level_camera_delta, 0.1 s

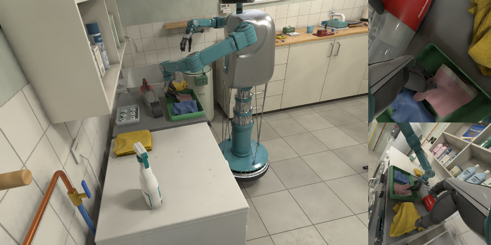R -27 435 1701, -15 95 -28, -46 -32 -83, 78, tips 15 0 125, 21 93 125, 4 93 125. L -121 666 1406, 64 77 4, 76 -63 13, 0, tips 15 -39 125, 21 -52 126, 4 -50 126. Base. Camera 1555, -6 53 84, 99 10 0

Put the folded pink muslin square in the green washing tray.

R500500500500500500499t500501500i500500500m500500500 L499499500500500500518t500510499i500487499m500484499
